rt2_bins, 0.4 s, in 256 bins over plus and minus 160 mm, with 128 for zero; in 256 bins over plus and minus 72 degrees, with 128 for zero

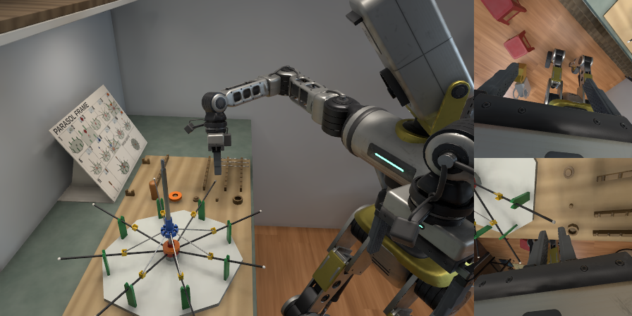R 324 -410 146, 7 29 -95, -39 -87 -29, 19. L 282 199 322, 0 0 -100, 0 -100 0, 110. Base. Camera 650 372 701, -38 -77 -52, -90 43 3

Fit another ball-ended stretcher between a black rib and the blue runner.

0 70 66 119 114 134 125 212 128 128 128 128 128 128 0 128 128 128
